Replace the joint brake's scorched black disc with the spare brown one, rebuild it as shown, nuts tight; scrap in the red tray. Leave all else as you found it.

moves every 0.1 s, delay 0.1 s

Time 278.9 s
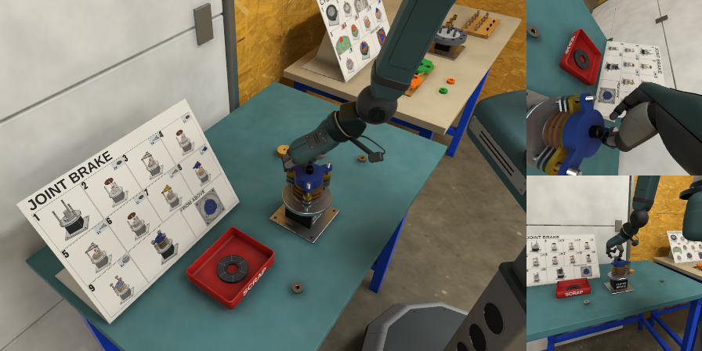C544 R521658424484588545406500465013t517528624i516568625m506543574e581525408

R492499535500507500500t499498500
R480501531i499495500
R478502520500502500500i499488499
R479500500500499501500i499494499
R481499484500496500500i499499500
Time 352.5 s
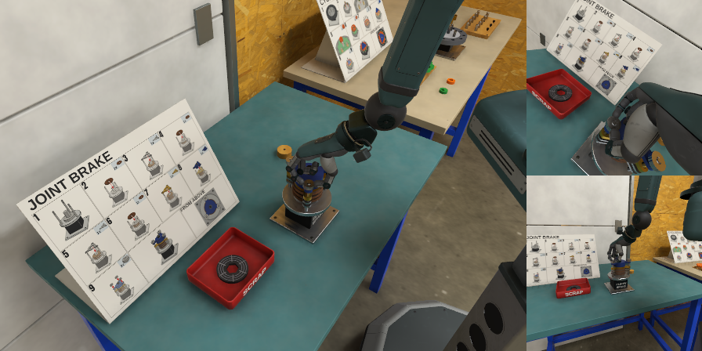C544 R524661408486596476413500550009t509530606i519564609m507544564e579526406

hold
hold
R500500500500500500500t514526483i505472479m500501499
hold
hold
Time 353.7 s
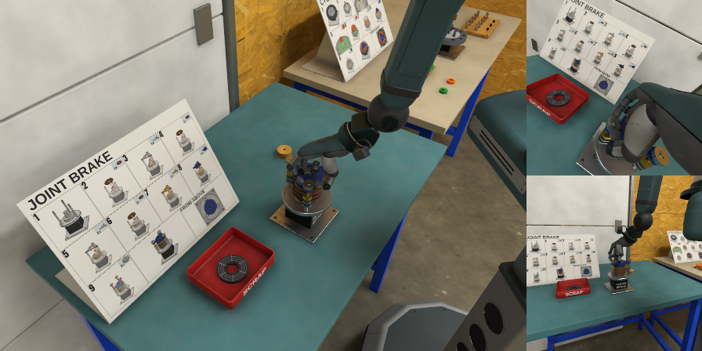C544 R524662408484595474415500552012t509529607i519566609m506546563e579527406

Rt505491501i498508499m500498507
Rt506496499i498504499m500498507
R500500501t505500499i499500499m500500506
Rt503501499m500500504
R500499500m500500503
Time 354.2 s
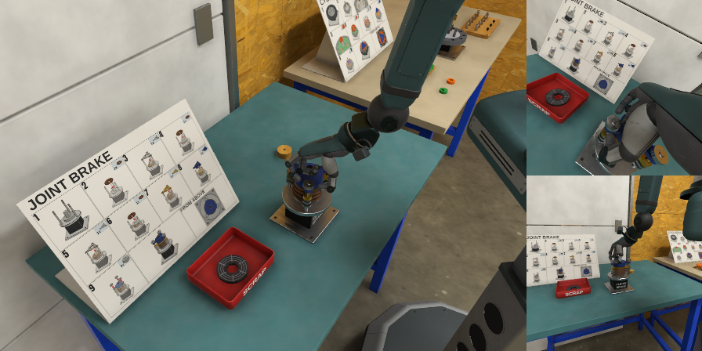C544 R524662408484595474415500553025t515519607i517574608m506544572e579527406

R501492499
R501484500t501500500
R500483501502498500500m500500501
R498487503504496500500
R497493505507493500500
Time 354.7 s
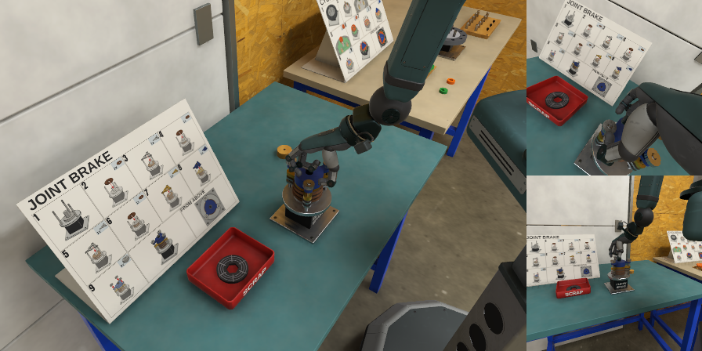C544 R524656409484596476414499551024t516520607i517574608m506543574e583522406

R496497506509490500500
R496499507511488501500
R495499508513487501500
R495499509513487501500
R495500509513487500500
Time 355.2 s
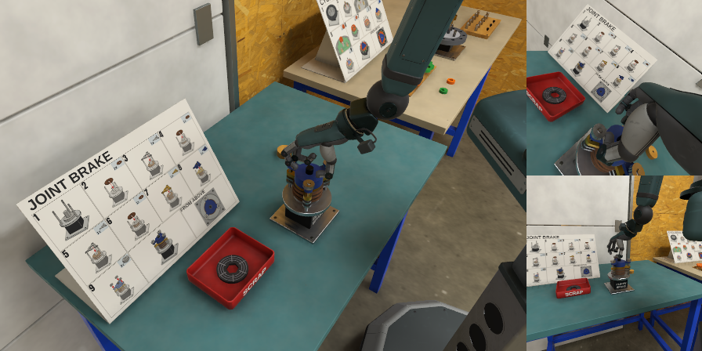C544 R522655413487599492406490532024t516520607i517574608m506543574e583522407

R496500508514487500500
R496500508514487500500
R496500508514487500500
R496500508514487500500
R496500509514488501500
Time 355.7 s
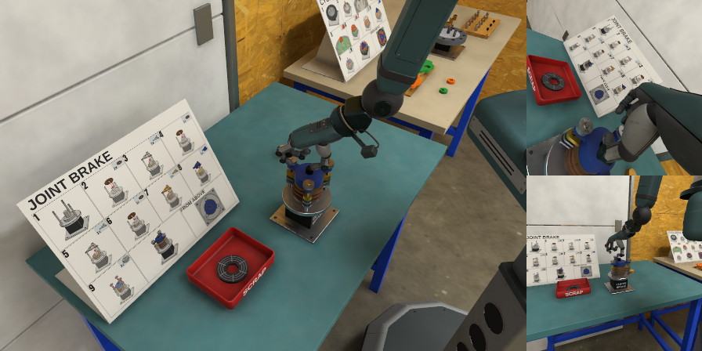C544 R520655418487598513401486507024t516520607i517574608m506543574e582523408

R496500509514488501500
R497501509514488500500
R497501508515488500500
R497501509515488500500
R496501509515488500500
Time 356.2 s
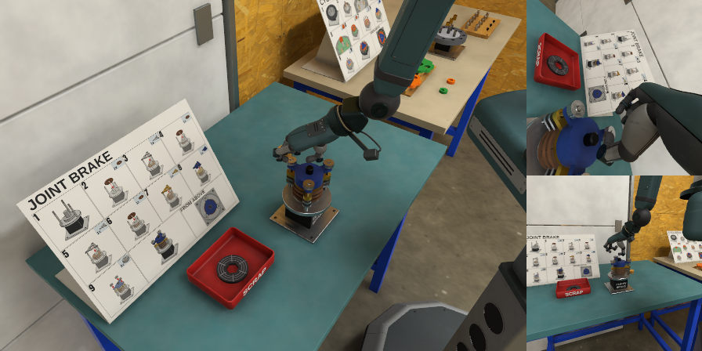C544 R518655423481592534403487481024t516520607i517574608m506543574e581525409

R496501509515488499500
R496500508515488499500
R497500508514489500500
R498501508513491500500
R498505506510493500500
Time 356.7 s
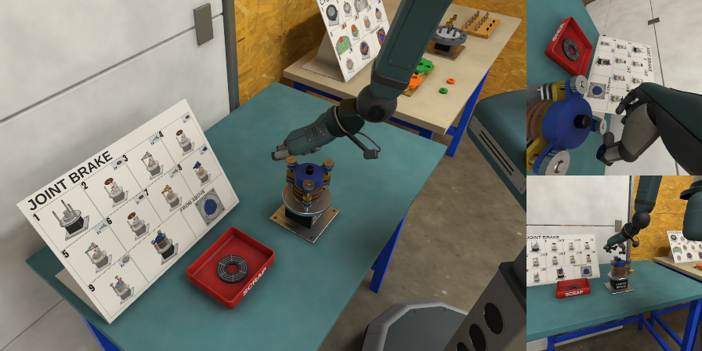C544 R515655428473581553409496459024t516520607i517574608m506543574e580527410

R498510504507495500500
R499513502504497500500
R500513501
R501509501
R501504500
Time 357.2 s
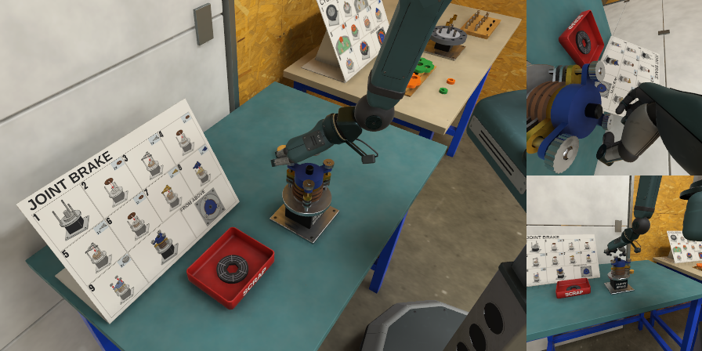C544 R515660430469576558412500453024t516520607i517574608m506543574e576533411

R500500500500500500500
hold
Rt500503500i500496500
Rt500504500i500495500
Ri500495500
Rt501504500i501495500
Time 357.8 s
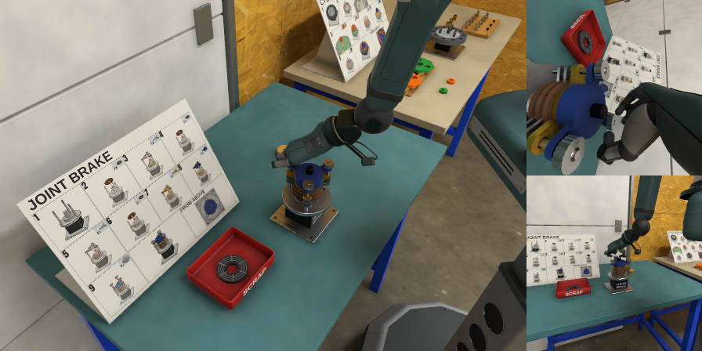C544 R515661430469576558412500453019t517523607i517570608m506543574e576533411

R500500500499501499500i501495500
R500500500495504497500i501495500
R500500501490508495500t500502500i500495500
R500499501488510495500t500503500i499500500
R500499501487511495500t500504500i500501500
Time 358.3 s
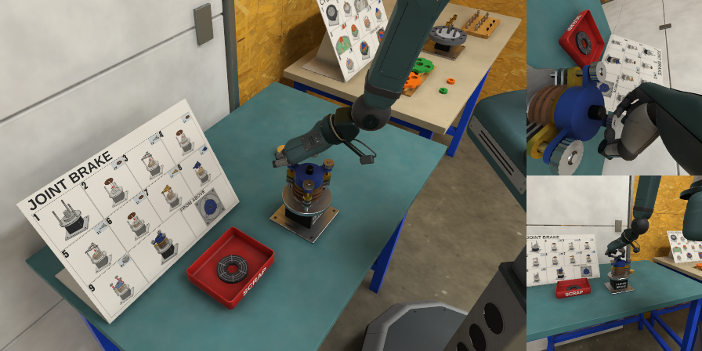C544 R515661430477582552408500460012t517527607i518564608m506543574e577531411

R500500501488511496500t500507497i501492496m500500499
R500500501488511496500t502517492i504481490m500500497
R500500501489511497500t503525485i506474483
R501499501490511497500t504526485i506475483m500500497
R501499501490511498500t504528484i506474483m500500497
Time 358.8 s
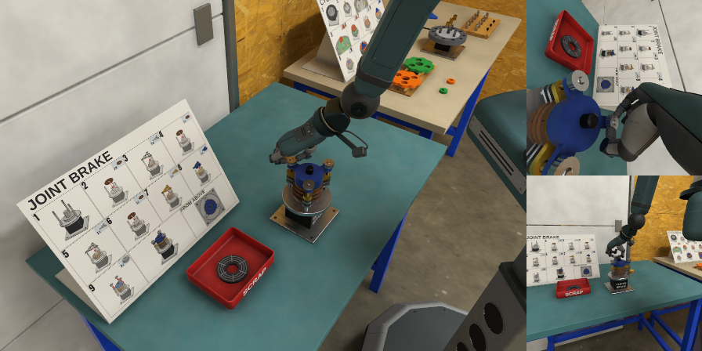C544 R515661430492593537402500479009t516529607i518563607m507543572e579529412

R501500501490511499500t505527483i506473482m500500497
R501500501490512499500m500500497
R501500501489513499500
R501500501489514500500m500500497
R501500501489514500500
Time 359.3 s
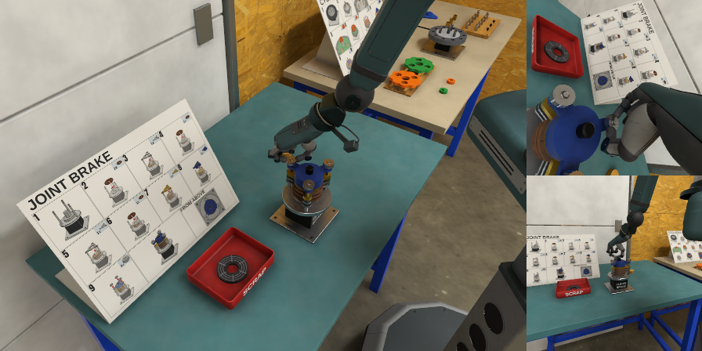C544 R516661429500598520400500500009t516529607i518563608m507543567e579529413

R501500500489514501500m500500497
R501500500490515501500
R501500500490514502500
R501500500490514502500t506527482m500501499
R501500500493511502500
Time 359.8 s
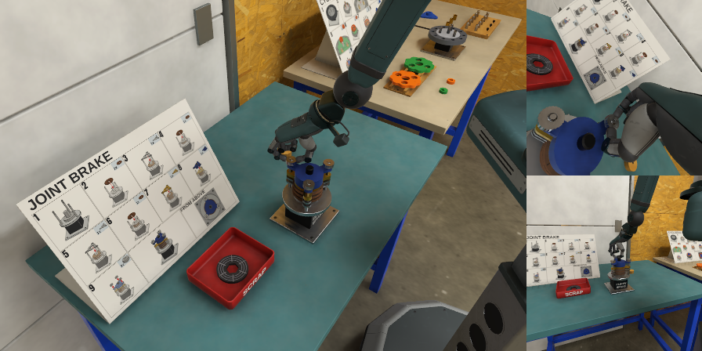C544 R516662429500600502403500525009t515530608i518563608m507544564e580529414

R501500499496506501500
hold
R500500499499501500500
hold
hold
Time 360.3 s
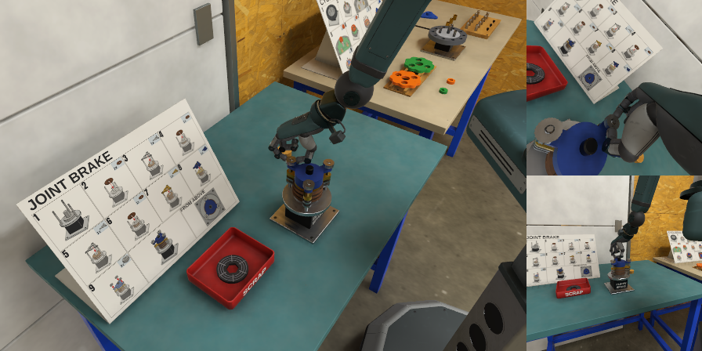C544 R516662429499600496406500534009t514530608i518563608m507544563e580529414

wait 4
Rt506521488i504480488
Rt502507497i501493497
Rt500499500i500501500
Rt499496500i499503500
Rt499494500i499506500m500500501
Rt501490500i499509499m500499505
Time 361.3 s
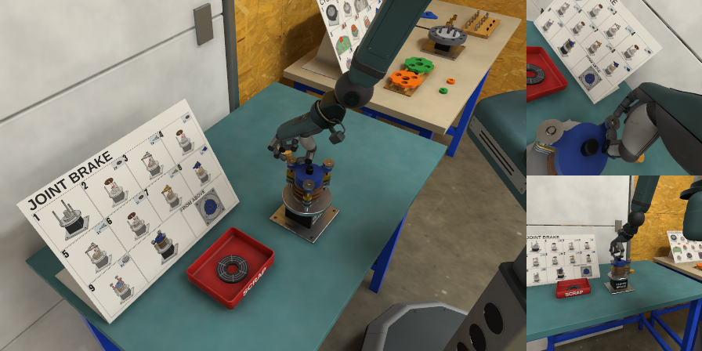C544 R516662429499600496406500534015t514526608i517567608m507544563e580529414

Rt502495499i499507499m500500506
Ri500503500m500500506
Rt502501499m500500506
Ri500499500
R500500500501498500500
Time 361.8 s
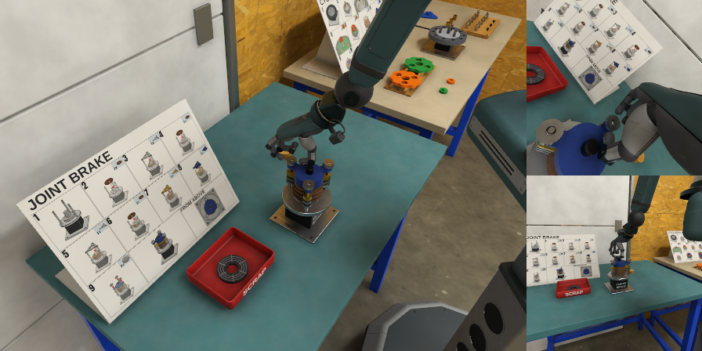C544 R516662429499600496406500534022t516521607i517573608m507544573e580529414

R500500500504494499500m500500501
R500500499508488498500t500501500
R500499499514480497500
R500499499519474498500
R500500499523470500500
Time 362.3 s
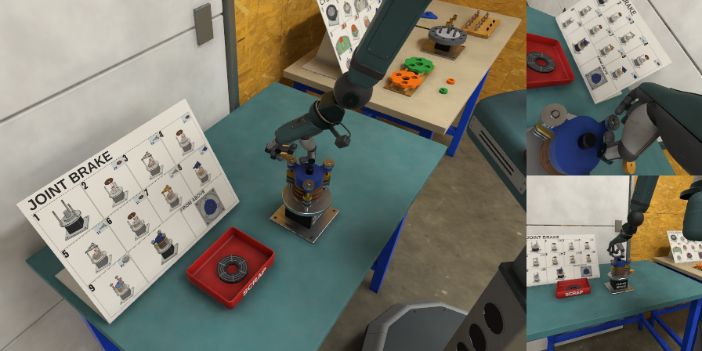C544 R516662429501599515400500507021t516522606i517572608m507544574e579529413

R500500498525469502500
R500500498526471504500
R500500498526474507500
R501500499523479508500
R501500499519485507500
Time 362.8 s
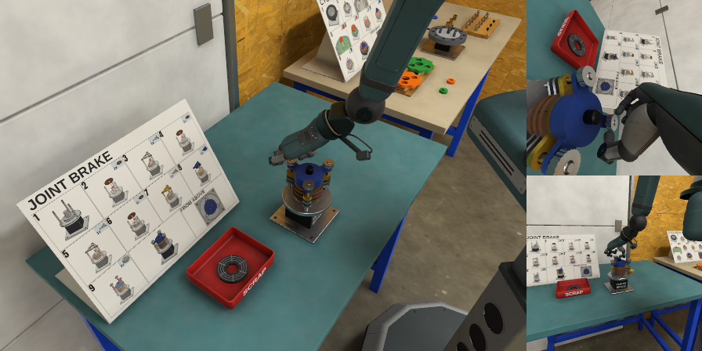C544 R515661430477582552408500460021t516522606i517572608m507544574e577531411

R501500500511492505500
R500500500
hold
hold
Rt501505500i501495500
hold
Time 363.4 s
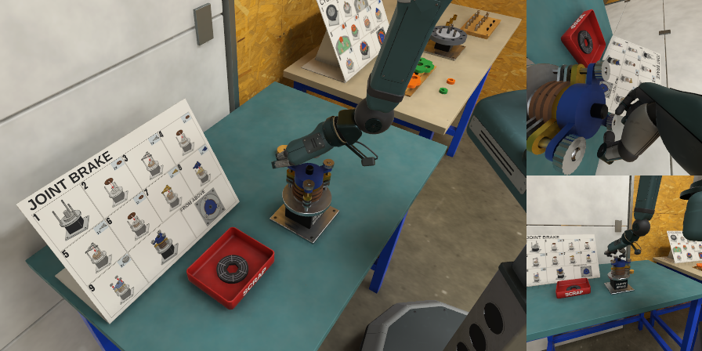C544 R515661430469575558412500453020t516523607i517571608m507544574e576533411

R500500500499501499500i501495500
R500500500498501499500i500495500
R500499500494504497500t500501500i500495500
R500499501490508495500t500502500i500495500
R500499501488510495500t500501500i500499500
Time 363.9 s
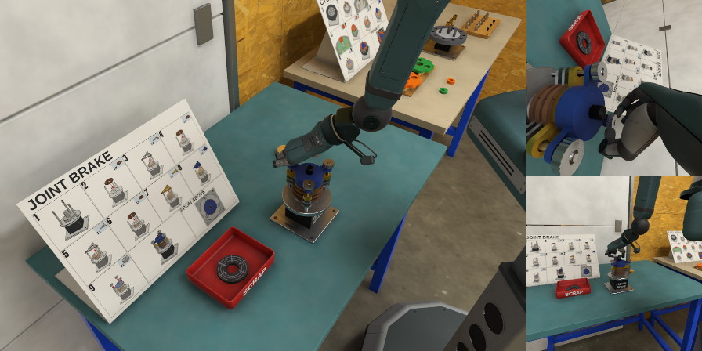C544 R515661430476581553409500459012t517527607i517564608m507544574e577531411

R500500501487511495500t501509496i502490495m500500499
R500500501488511495500t502520490i504481488m500500497
R500499501488511496500t503527485i506475482
R500499501489511497500i505476483m500500497
R501500501490511498500t504528483i505474482m500500497
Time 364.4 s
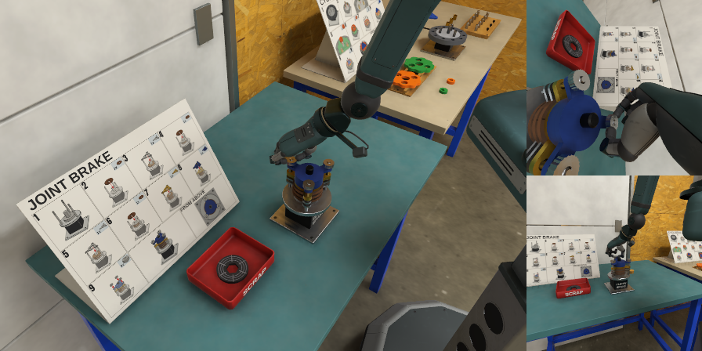C544 R515661430492592538403501477010t516529607i518563607m507544571e579529412

R501500501490511499500m500500497
R500500501490512499500m500500497
R500500501490513499500
R501500501489514499500t506527482m500500497
R501500501489514500500
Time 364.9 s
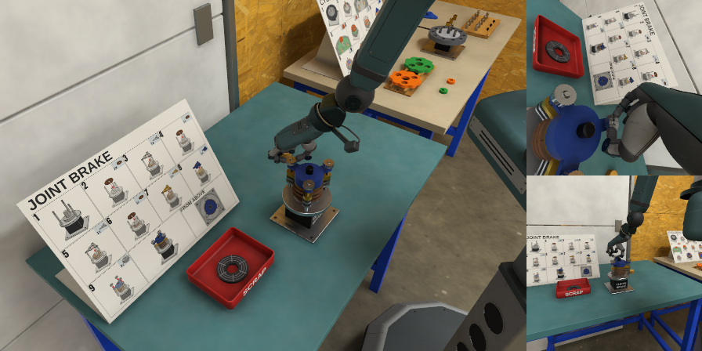C544 R516661429500598521400500499009t515530607i519564608m507544566e579529413

R501500501489514501500t507527482m500500497
R501501501490514501500
R501501501490514501500
R501501501490515502500i505473481m500501499
R501501500490514502500
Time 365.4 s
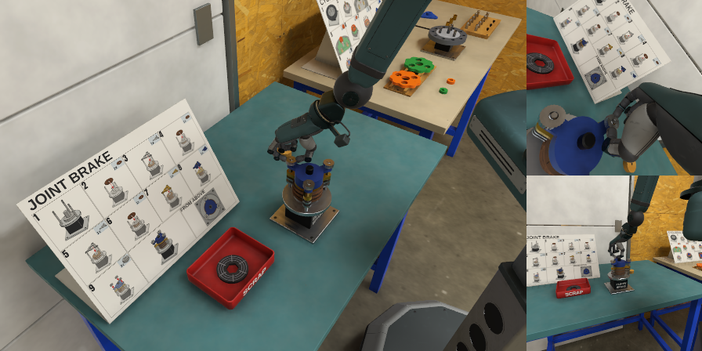C544 R516662429501600503403500524009t515530607i518564608m507544563e580529414

R501501500493510502500
R500501500497505501500
hold
hold
Rt506522487i504478487
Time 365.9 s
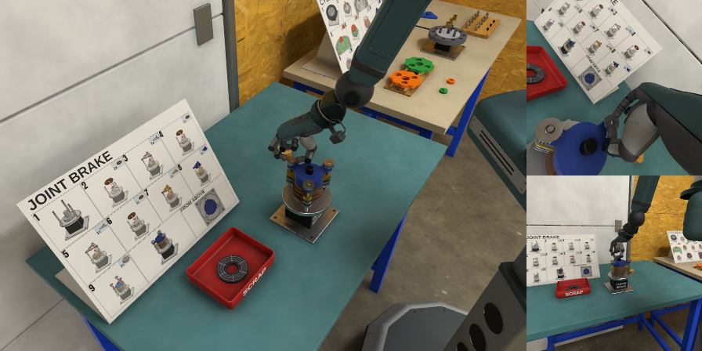C544 R516662429499600497406500533009t515530607i518564608m507545563e580529414

Rt502508497i501492497
Rt500499500i500501500
Rt499496500i500503500
Rt499495500i500505500
R500500500t500491499i499509499m500499505
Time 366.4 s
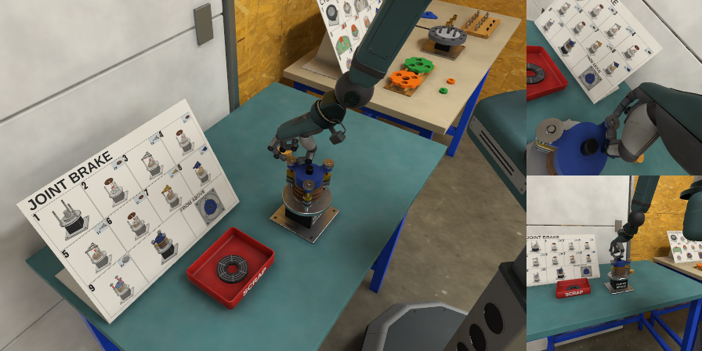C544 R516662429499600497406500533015t514526607i518567608m507545563e580529414

Rt502494499i499506499m500498507
Rt502498499m500498507
Ri499500500m500500506
Rm500501504
Rm500501503
